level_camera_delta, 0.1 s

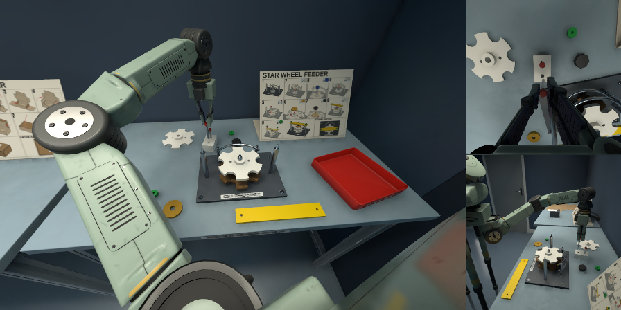R -103 319 534, 0 100 -1, 99 0 -14, 13. Base. Head -25 43. Camera 461, 0 69 73, 100 0 0

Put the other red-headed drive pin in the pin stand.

R499512502501497500487 B500500500
